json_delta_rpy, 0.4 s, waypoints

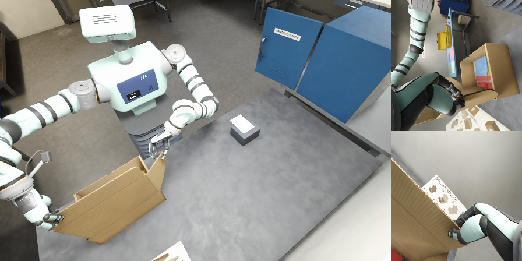R 550 -409 398, 0 0 -100, 100 0 0, 0, tips 13 33 104, 18 42 106, 5 43 105. L 475 -92 283, 52 -39 -76, 55 83 -6, 0, tips 13 -32 103, 17 -41 104, 3 -46 104. Base. Camera 884 -138 925, -54 28 -79, 54 84 -7

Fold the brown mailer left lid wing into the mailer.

{"right": {"position": {"x": 0.1, "y": -0.1, "z": -0.3}, "grip": 0.01, "thumb": {"thumb_x": 3.7, "thumb_y": 26.7, "thumb_z": -14.3}, "index": {"index_x": -2.4, "index_y": -19.9, "index_z": -10.2}, "middle": {"middle_x": -0.4, "middle_y": -10.4, "middle_z": -5.9}}, "left": {"position": {"x": -16.2, "y": -16.0, "z": 2.0}, "rotation": {"roll": 0.9, "pitch": 0.3, "yaw": 9.4}, "thumb": {"thumb_x": 4.1, "thumb_y": -25.2, "thumb_z": -13.0}, "index": {"index_x": -0.8, "index_y": 14.8, "index_z": -8.2}, "middle": {"middle_x": 0.8, "middle_y": 8.7, "middle_z": -4.7}}, "base": {"forward": 0.0, "left": -0.2, "turn_left": 0.0}}
